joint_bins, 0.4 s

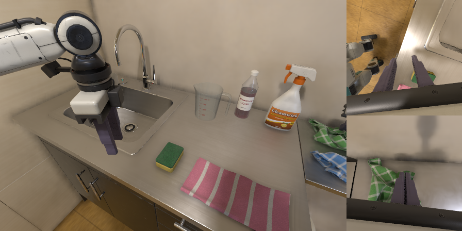R joints 87 58 -98 42 83 -49 -157, 631 -680 958, 48 -32 -82, -56 -83 0, 2. L joints 102 37 -86 101 101 -99 -25, 448 154 1068, 0 0 -100, 100 0 0, 40. Torso joints 395. Base. Head 0 37. Camera 157 0 1378, 80 0 -60, 0 -100 0

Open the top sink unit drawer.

138 134 130 140 121 117 132 7 128 128 128 128 128 128 128 79 128 128 128 128 128 128
